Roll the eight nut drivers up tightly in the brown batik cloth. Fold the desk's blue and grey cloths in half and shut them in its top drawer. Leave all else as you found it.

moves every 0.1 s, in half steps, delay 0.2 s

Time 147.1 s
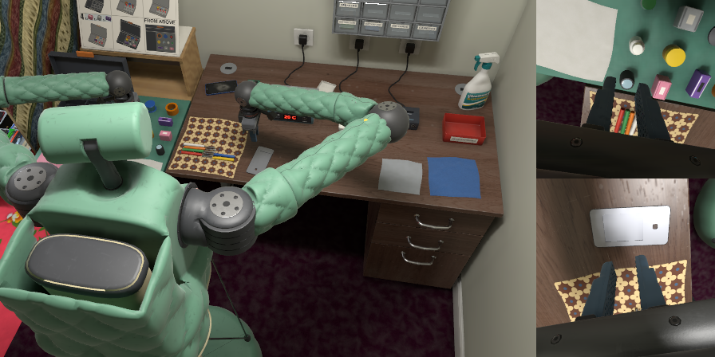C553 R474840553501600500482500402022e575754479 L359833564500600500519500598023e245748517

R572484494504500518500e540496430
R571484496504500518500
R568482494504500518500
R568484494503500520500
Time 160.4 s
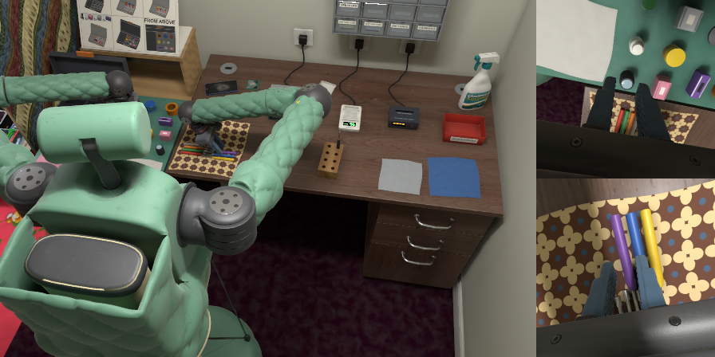C553 R435868562542590492482500402022e521768523 L359833564500600500519500598023e245748518

R501484498
R501484498
R500482497
R498474499
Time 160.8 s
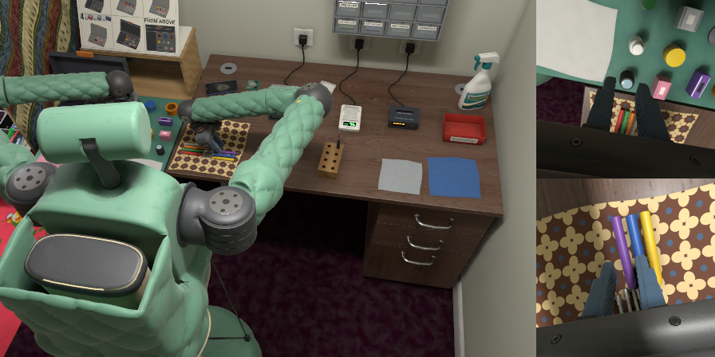C553 R435865562542590492482500402022e521767523 L359833564500600500519500598023e245748518

R496466499
R496464499
R498472499e490488507
hold
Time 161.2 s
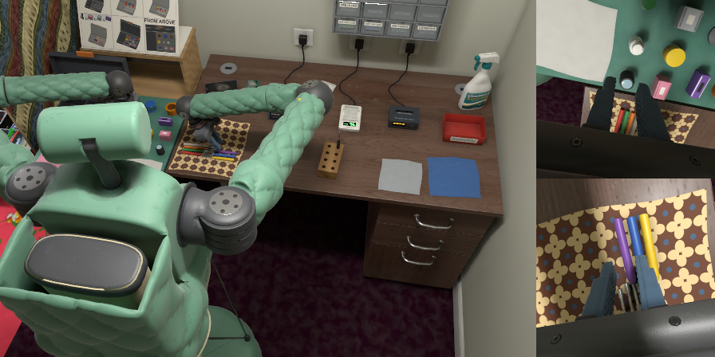C553 R434859562542590492482500402022e522764523 L359833564500600500519500598023e245748518

R500496497
hold
hold
R522480494501500506500
R542464491502500514500
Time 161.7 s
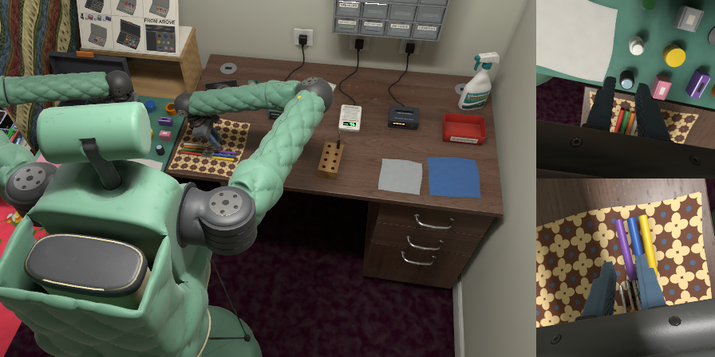C553 R434858562542590492482500402022e522763524 L359833564500600500519500598023e245748518

R551460489504500515500
R552462487504500515500
R550462490504500515500
R553464493502500517500e567484455
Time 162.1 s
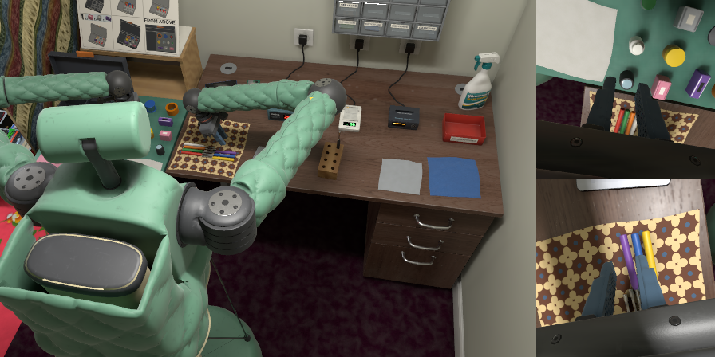C553 R443851560534594494482500402022e537759516 L359832564500600500519500598023e245748518

R558472494502500517500e563488453
R564476496504500518500e567494445
R566482495503500520500
R571482496503500520500
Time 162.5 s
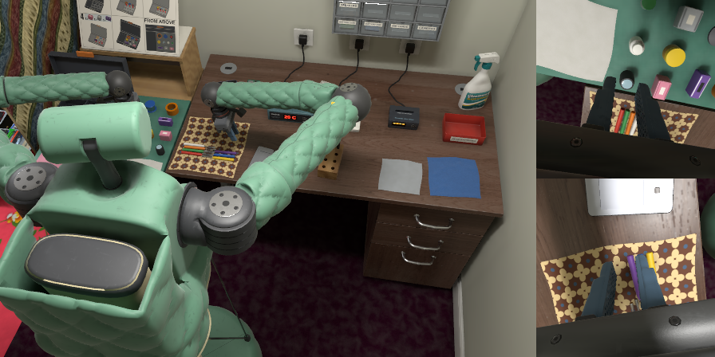C553 R455845559521598496482500402022e553755504 L359833564500600500518500598023e245748517

R572484497503502520500
R572484497504502521500
R571484496505500519500
R570484498504500518500e547500435
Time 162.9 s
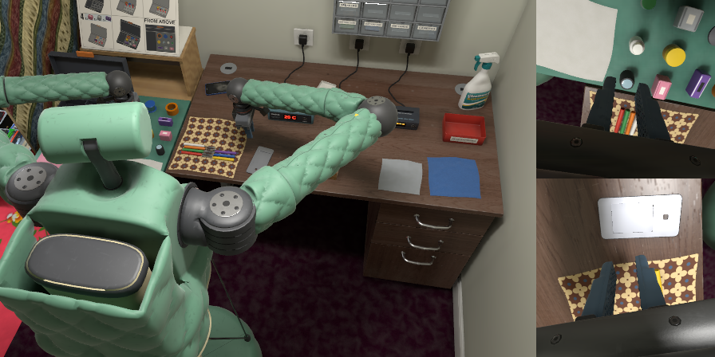C553 R472841559504600499481500402022e569755486 L359833564500600500519500598023e245748517

R570484498503500520500e545498434
R572484497503500520500e544498433
R571484496503500520500
R570482498505500519500
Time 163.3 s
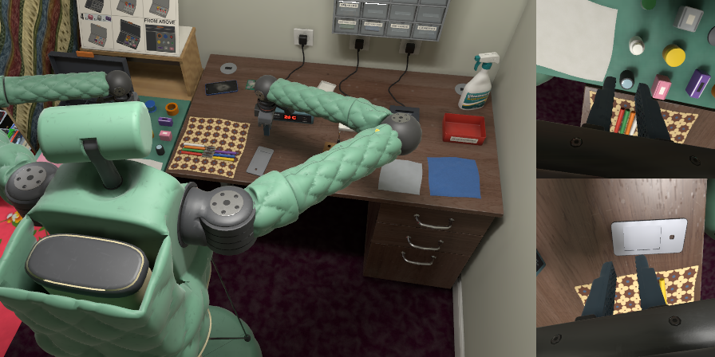C553 R486838559491600501482500402022e581754470 L359833564500600500518500598023e245749517

R571484496505500519500
R571484496503500520500
R570484498503500520500
R568482499504500518500e518498453
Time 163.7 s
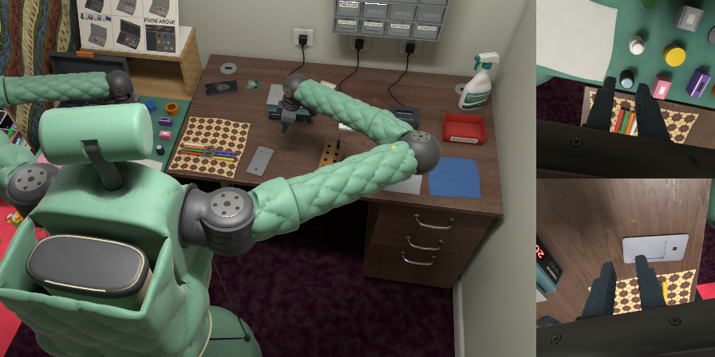C553 R501835558477597504482500402022e589755454 L359832564500600500519500598023e245749517

R567484498504500518500e515498456
R568482496504500521500e512504461
R568484496504500521500e511506463
R568482496504500518500
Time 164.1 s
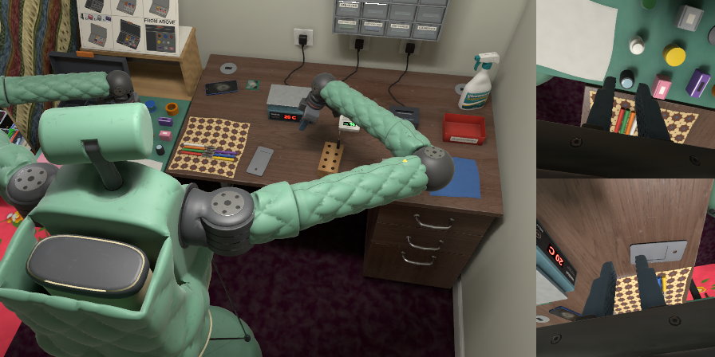C553 R517832558462592507482500402022e593755441 L359832564500600500519500598023e245748517

R568486496503500520500
R562490494503500520500
R556496495504500518500
R550502493504500515500
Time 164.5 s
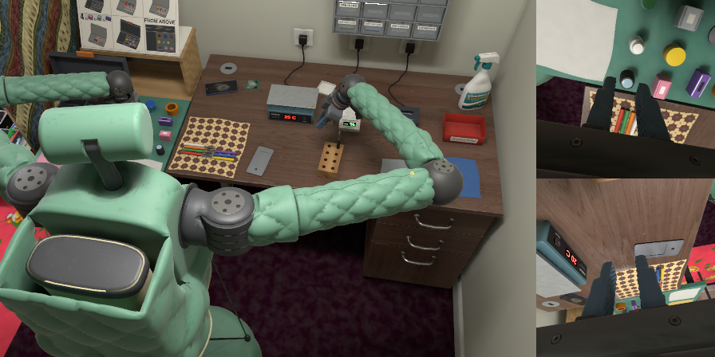C553 R534829558447584509482500402022e595755432 L359832564500600500519500598023e245748517

R544506491504502515500
R540508490504502515500
R543510490504500515500e499510502
R542510491502500514500
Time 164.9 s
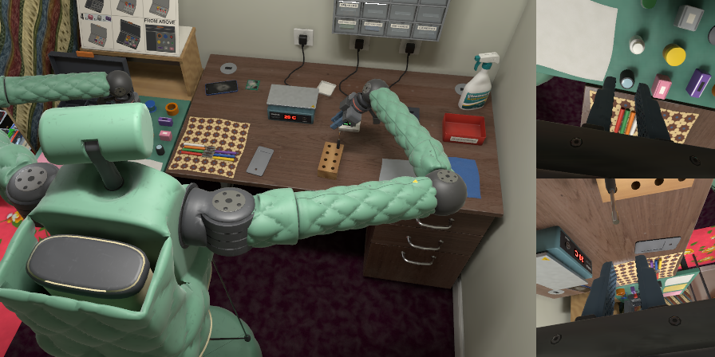C553 R544830556438578512481500402022e596758427 L359832564500600500519500598023e245748517

R540510490502500514500
R538510489504500515500
R537512491505500514500
R530516493503500512500
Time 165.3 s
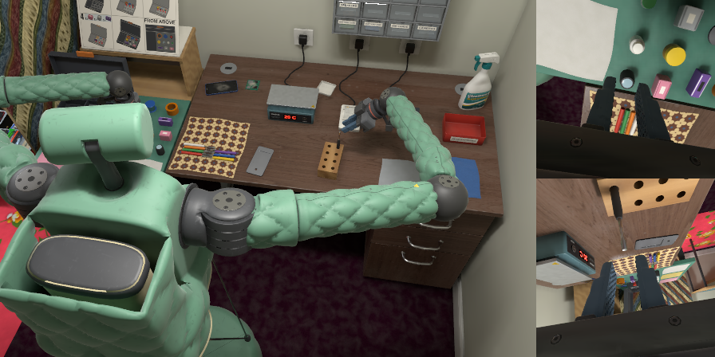C553 R553833554430570513481499402022e596759425 L359832564500600500519500598023e245748517

R516520495502500511500
R502526497501500508500
R494532498501500506500
R490534500502500504500e492518527
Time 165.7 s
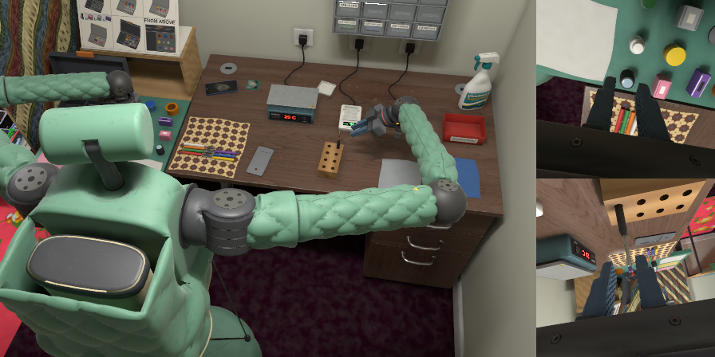C553 R559838553423563514481500402022e596763425 L359832564500600500519500598023e245748517

R489534502502500504500
R487534500501500506500
R486532499501500506500
R486528502
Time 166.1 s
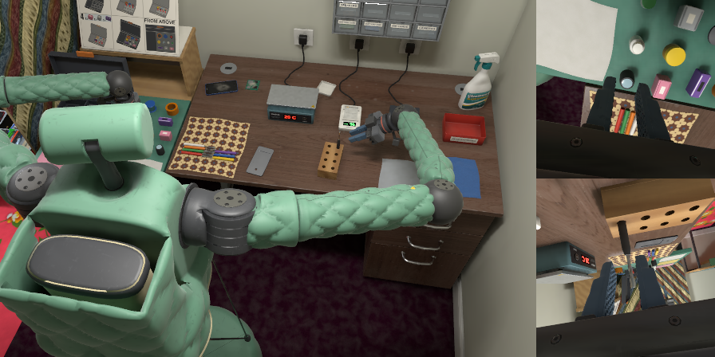C553 R557846554421559515482500402022e595766428 L359832564500600500519500598023e245748517

R484520501502500501500
R483514499
R482508501
R480506503
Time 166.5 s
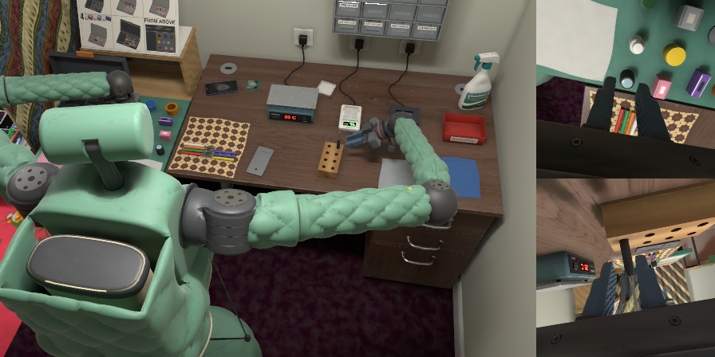C553 R554853554419557515482500402022e594770430 L360832564500600500519500598023e245748517

R480506503
R479506501
R479506501
R483504502e494506521
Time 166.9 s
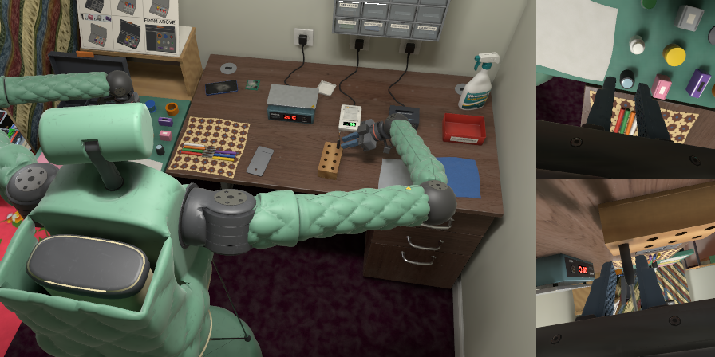C553 R551855555419557515482500402022e593771431 L359832564500600500519500598023e245748517

R490500500
R496496499
hold
hold
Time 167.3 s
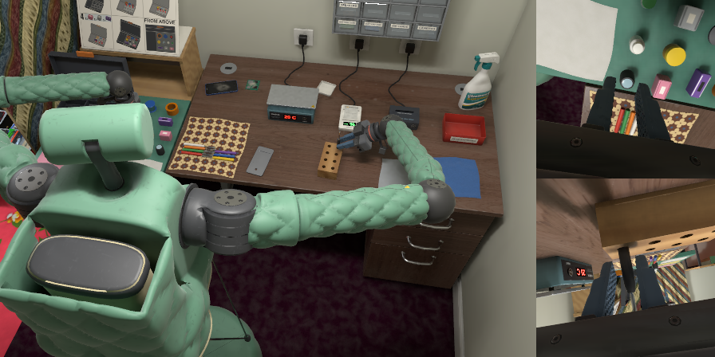C553 R548857556419557515482500402022e593771432 L359832564500600500519500598023e245748517

hold
hold
R496496499
hold
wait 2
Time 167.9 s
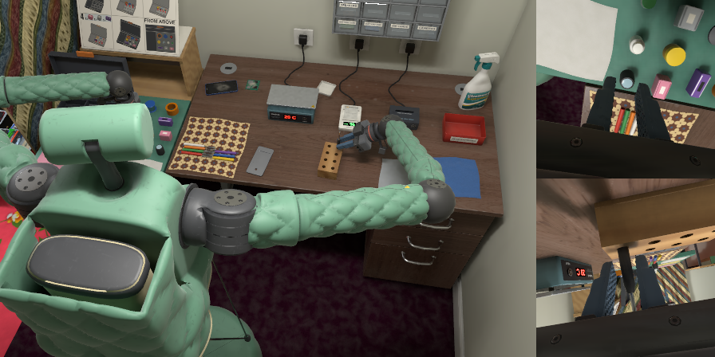C553 R548856556419557515482500402022e593771432 L359832564500600500519500598023e245748517

R497496498500500500477
R497494498
hold
hold
hold
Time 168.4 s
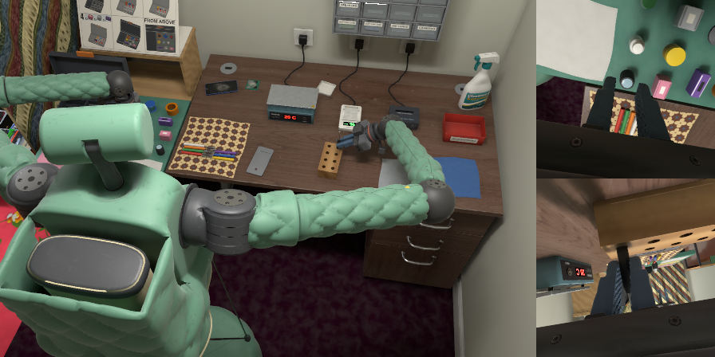C553 R547856555419557515482500402010e593771432 L359832564500600500519500598023e245748517

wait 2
R498484499
R498474499
R498468499
R497468498
R498468499
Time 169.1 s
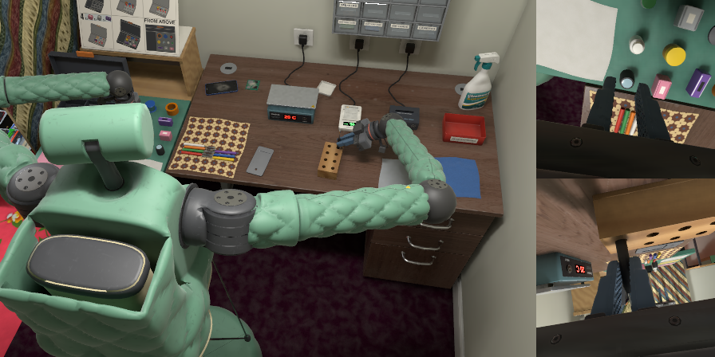C553 R547852555419557515482500402010e594769430 L359832564500600500519500598023e245748517

R498470499
R498468499
R498466499498500499500e500488510
R496462499497500488500
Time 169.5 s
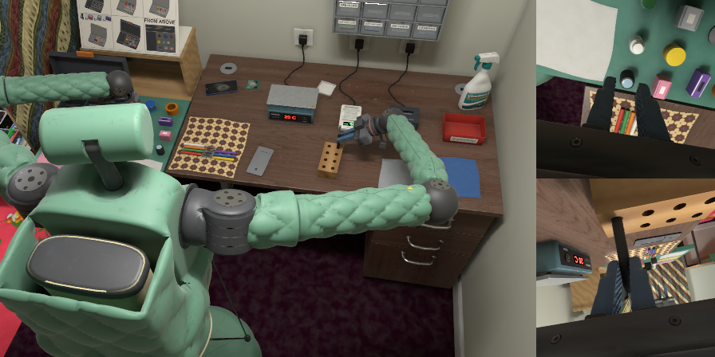C553 R547846556419557515482500402010e594767429 L359832564500600500519500598023e245748517

R494458501497500475500
R494454498495500471500
R496452499493500470500
R489458502494500468500
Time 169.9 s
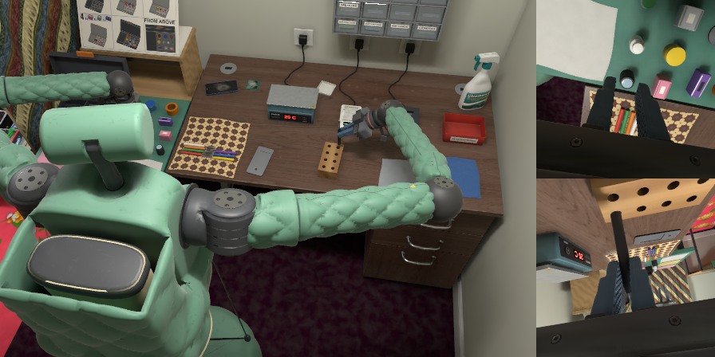C553 R547839556427567514481500402010e596761427 L359832564500600500519500598023e245748517

R478462503494500468500
R464470505493500470500
R451478508494500468500e491484548
R440486510494500468500e488480559
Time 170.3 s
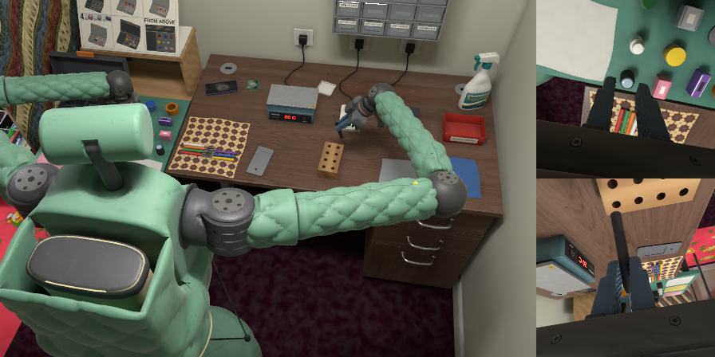C553 R544831556445583510481500402010e596755430 L359832564500600500518500598023e245748517

R432488511494500468500e485484566
R430492510493498467500
R428496508494498468500
R427502507497500475500
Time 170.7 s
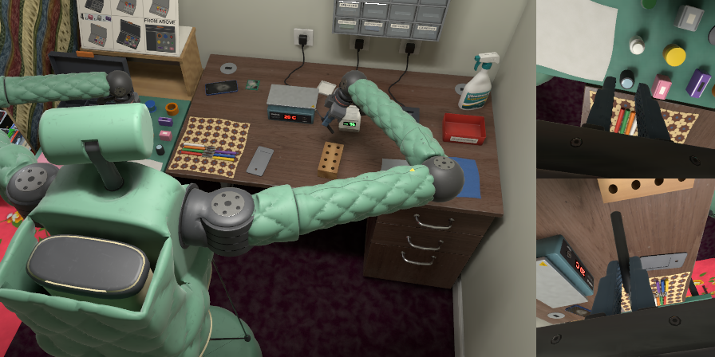C553 R531829559467594506481500402010e593751441 L359833564500600500519500598023e245749517

R429510504496500482500
R430514502495500486500
R429518501498500486500e470506570
R427520500498500486500e465502576
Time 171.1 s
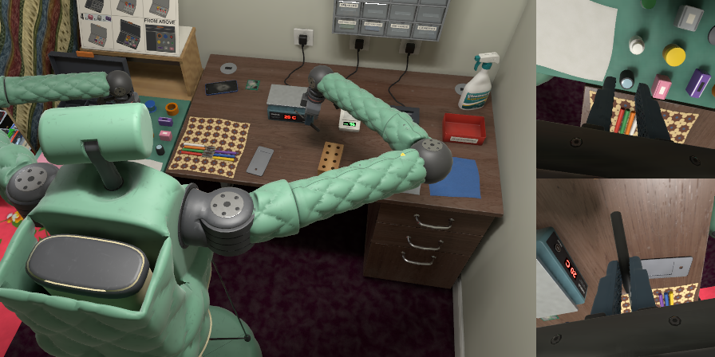C553 R515831561484599502481499402010e588752454 L359832564500600500519500598023e245748517

R429518501498500486500
R429520501498500486500
R430516502498500486500
R430520502497500488500
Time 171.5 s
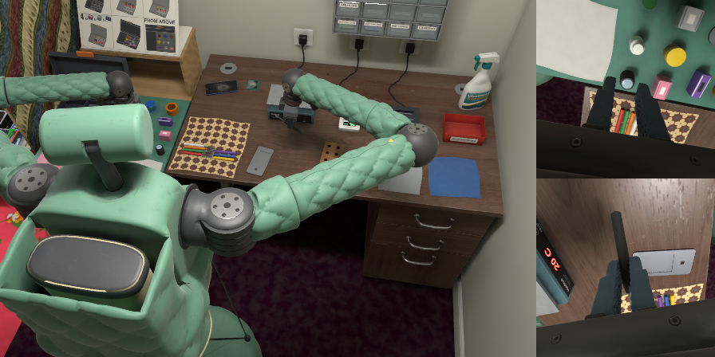C553 R499836561495600501481500402010e582752469 L359833564500600500519500598023e245749517

R433520502497500488500
R432520501498500486500e445508576
R433518499496500485500
R430518500496500485500
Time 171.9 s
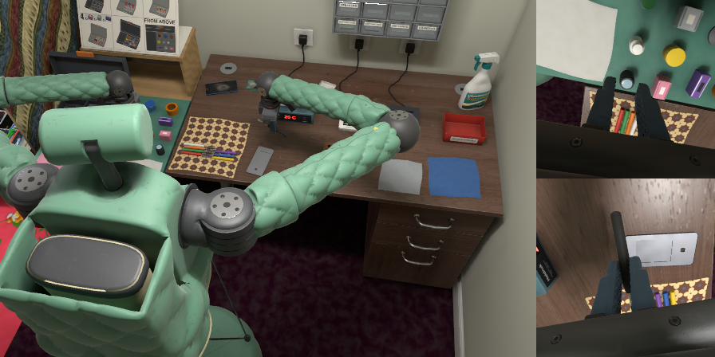C553 R484841562505600499481500402010e572754484 L359833564500600500519500598023e245749517

R430522500498500486500
R432520501498500486500
R433518502498500486500e428512568
R433518502498500486500e424508568
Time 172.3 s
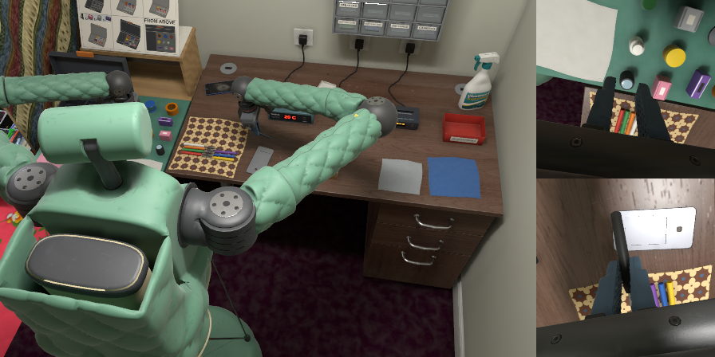C553 R466846563518598496481499402010e558757499 L359833564500600500519500598023e245748517

R434518500498500486500
R436520502498500486500
R443520502497500488500
R450520503498500489500
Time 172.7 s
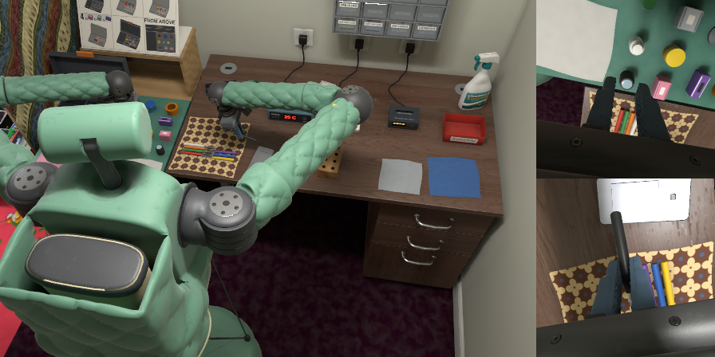C553 R453850564528596494481500402010e542759512 L359833564500600500519500598023e245748517

R460522503499500492500
R466524502499500492500
R472524501499500492500
R473522502499500492500
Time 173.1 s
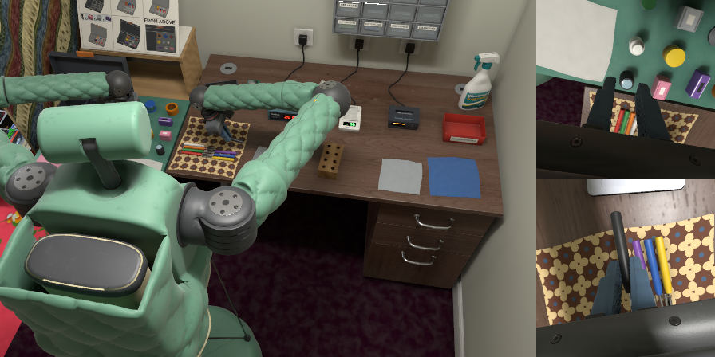C553 R442856565536593493481499402010e530763519 L359833564500600500519500598023e245748518

R479520504500500493500
R486518502e462512517
R493514500
R498512499500500500500
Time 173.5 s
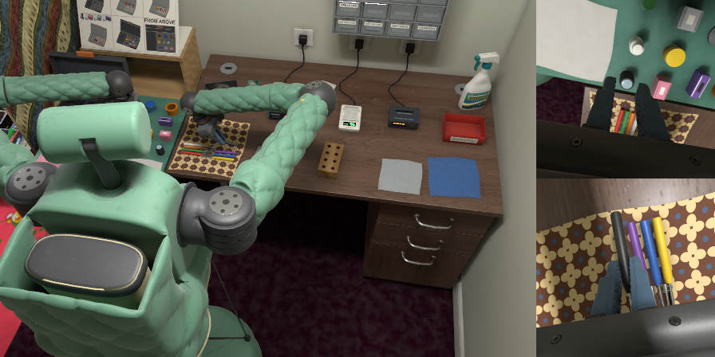C553 R437861566541591492481500402010e522765523 L359833564500600500519500598023e245748518

R500512497
R500510497
R501508498
R501506498
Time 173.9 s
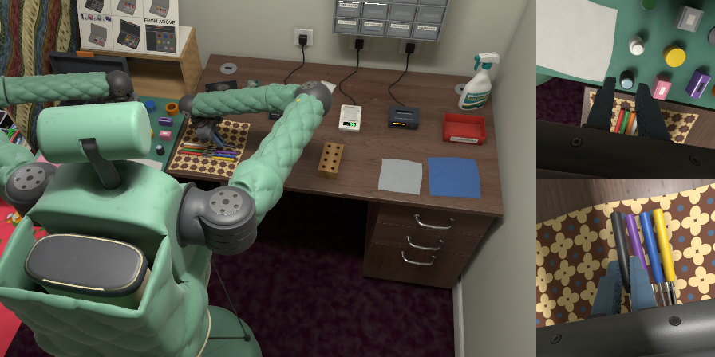C553 R436865566542591492481500402010e521767523 L359832564500600500519500598023e245748518

R501506498
R501506498
R502504497
hold
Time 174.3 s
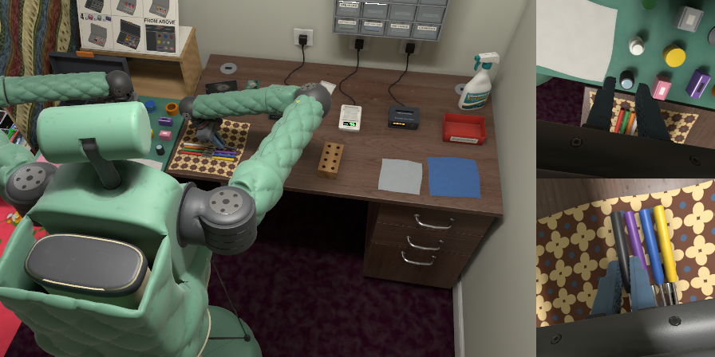C553 R436867566541591492481500402010e520768523 L359833564500600500519500598023e245748518

hold
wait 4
R504498498
hold
hold
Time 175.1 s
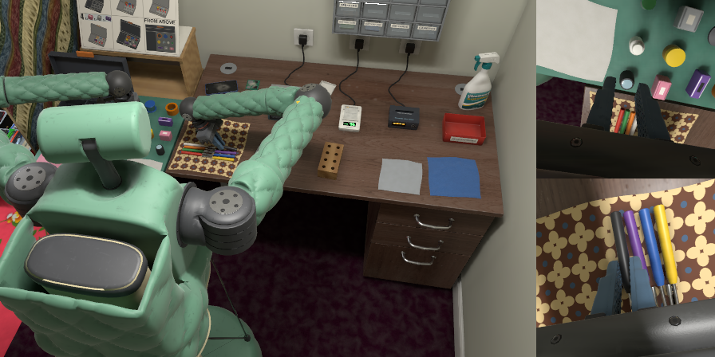C553 R436868566541591492481500402010e521769523 L359833564500600500519500598023e245748518

hold
R500496497500500500512
hold
hold
hold
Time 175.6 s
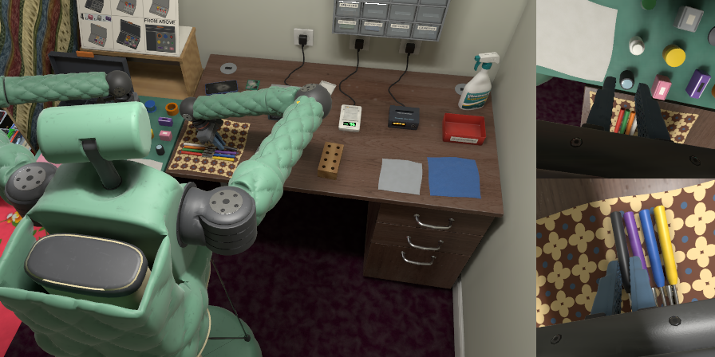C553 R436867566541591492481500402011e521769523 L359833564500600500519500598023e245748518

hold
hold
hold
hold
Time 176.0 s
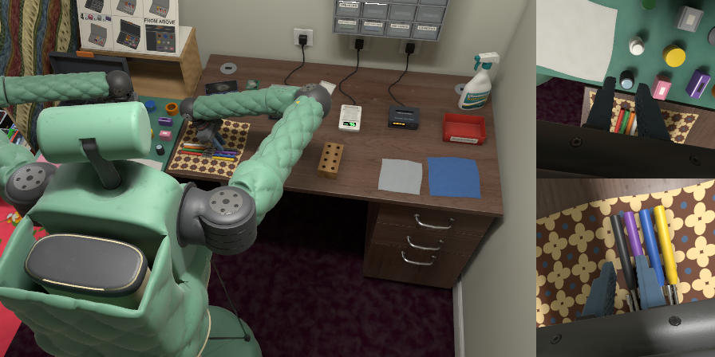C553 R436867566541591492481500402022e521769523 L359833564500600500519500598023e245748518

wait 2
R501494498
R501490498
R501486498
R501484498
R500478497
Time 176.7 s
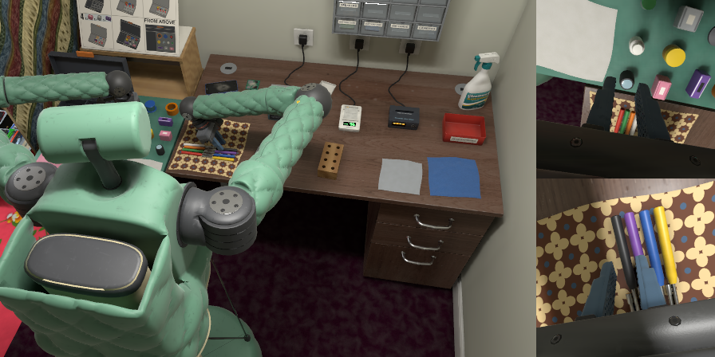C553 R436866566542591492481500402022e521768523 L359833564500600500519500598023e245748518

R498470499
R496466499
R496466499
R497474498
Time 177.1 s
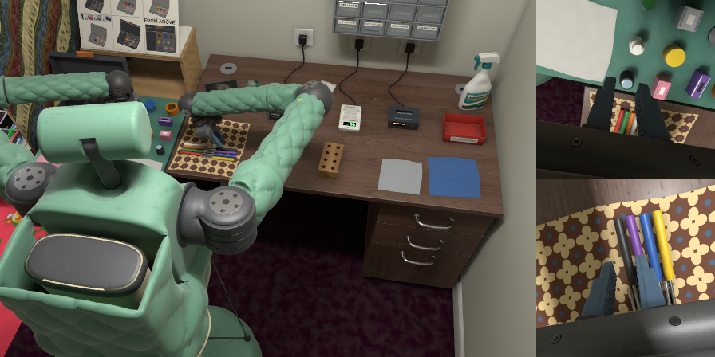C553 R436861566541591492481500402022e521765523 L359833564500600500519500598023e245748518

hold
hold
hold
R504498488501500506512 L513504492500500500512
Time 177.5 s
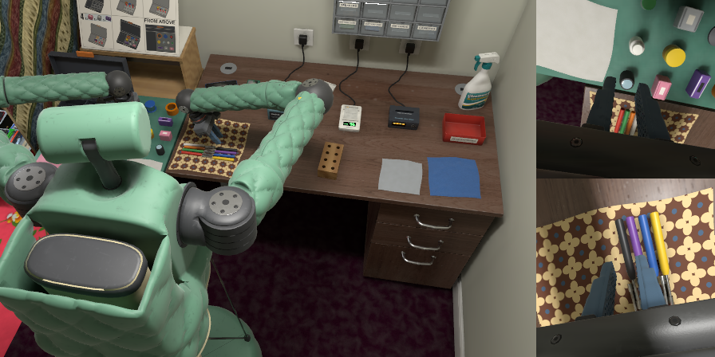C553 R435858566541591492481500402022e522764523 L359833564500600500519500598023e245748518

R504498478502500514500e525504487 L526512485
R505498474502500517500 L533516483
R505496474504500518500 L533516483
R505498474504500515500 L529516485
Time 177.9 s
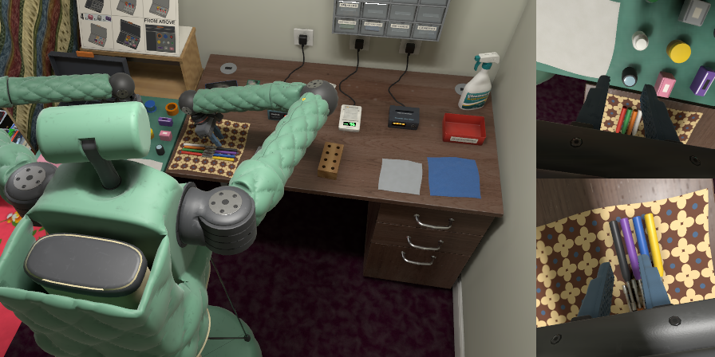C553 R436858562534594493481499402034e527764520 L364835562500600500519500598035e248750521

R504498475504498515500 L529516485
R502500474502498517500 L529516485
R503498472502500517500 L529516485
R505498474504500515500 L532516484
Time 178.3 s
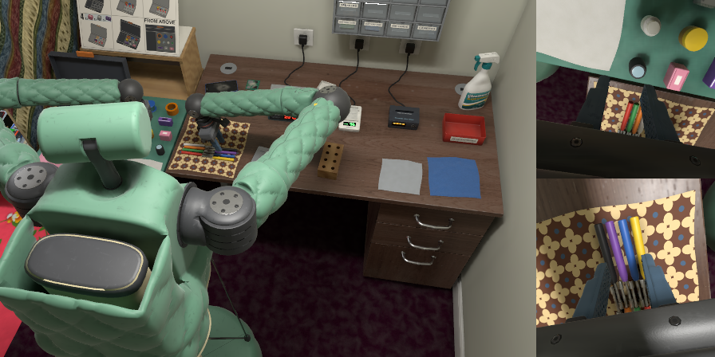C553 R436858557522597495482500402034e536766515 L370839559500600500518500598035e252752525

R507498475504500515500 L531516486e531510526
R504498475502500517500 L529516485
R502498474502500517500 L529516485
R503498477504500515500 L531516483
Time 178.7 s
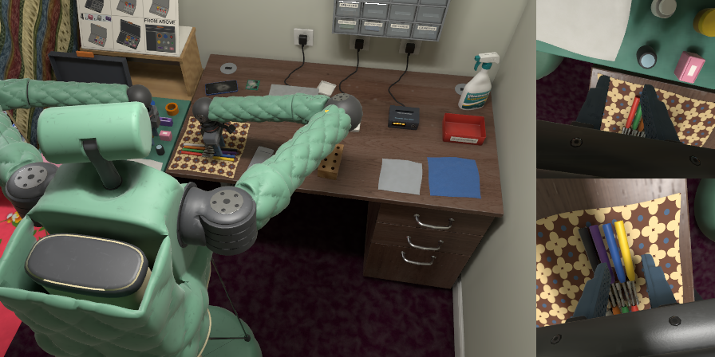C553 R437858551509600498482500402034e544768508 L377844555500600500518500598035e258755529

R503500477504500515500 L531516483
R503504480 L529516485
R501506478 L531516486
R502506481 L530516487
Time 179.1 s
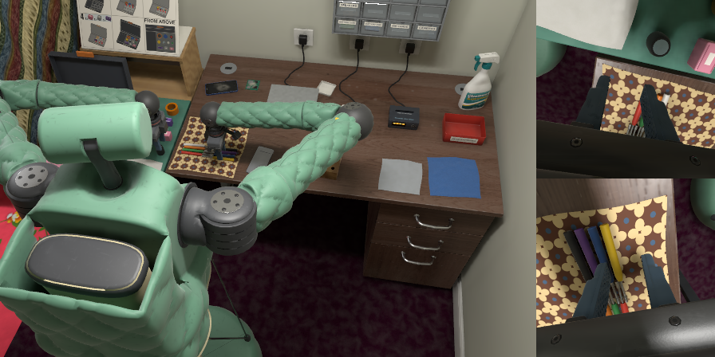C553 R437858547501600500482500402034e550771503 L383848553500600500519500598035e263758533

R502506484 L527518488
R502508484 L527518488
R501508483e501506498 L526518489
R499508484e498504499 L524518491e530514520
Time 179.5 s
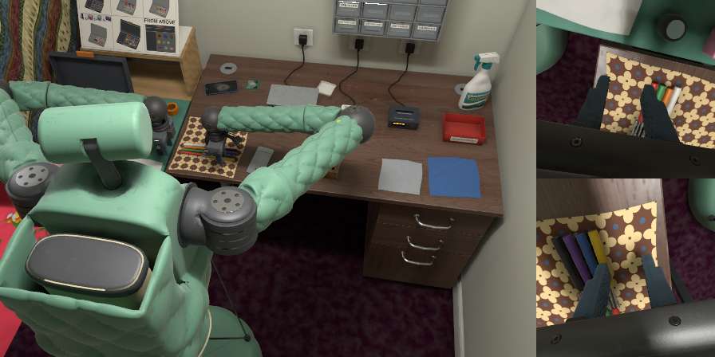C553 R437861544501600500482500402034e551772502 L389853550500600500518500598035e269762536

R501508486e498508499 L523520493e531512519
R501510488e502510497 L525518494
R501510488e498510499 L523518493
R500510490e498510499 L523520493
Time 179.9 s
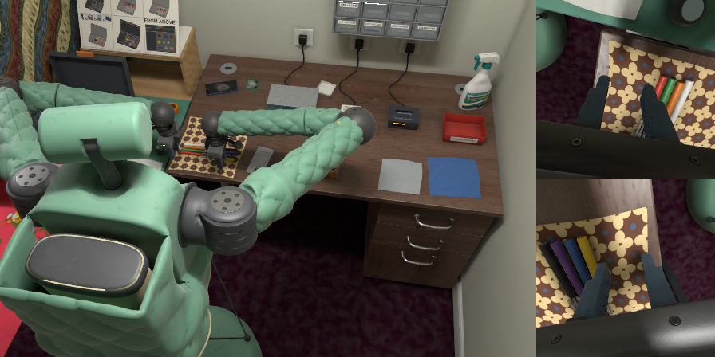C553 R437863541501600500482500402034e552773501 L394857549500600500519500598035e274764540

R500508493e497510500 L522520494
R501508496e497510500 L518518496
R501508496e497510500 L516518495
R500508497e497508500 L512516494
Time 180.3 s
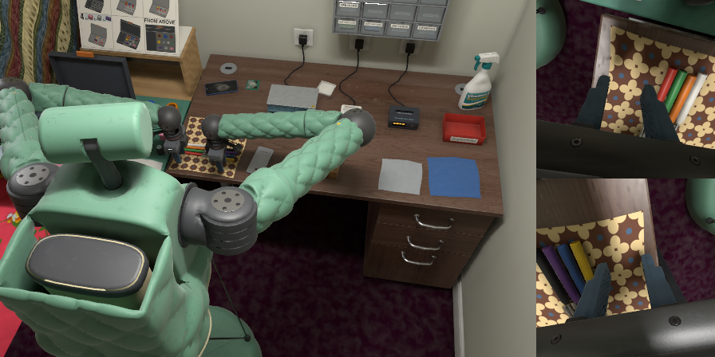C553 R438866540501600500482500402034e551775501 L399863548500600500518500598035e279767542

R500510497e493510502 L508516496
R501508498e496506502 L504512498
R501508498 L502512497
L501512498
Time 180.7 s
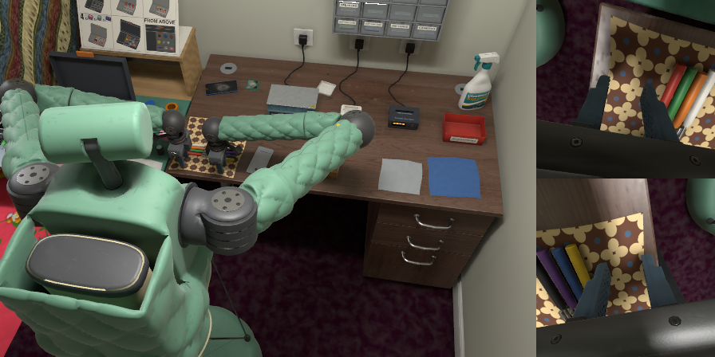C553 R437868540501600500482500402034e551776501 L401866548500600500519500598035e281770543

L501512498
hold
hold
hold
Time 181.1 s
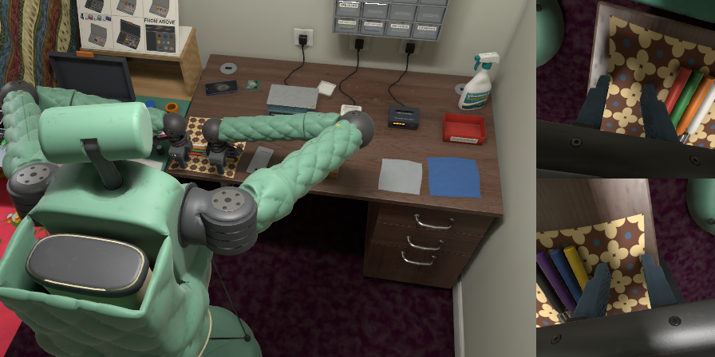C553 R438869540501600500482500402034e551776501 L401869548500600500519500598035e282771542

hold
hold
L502498497
L504498498
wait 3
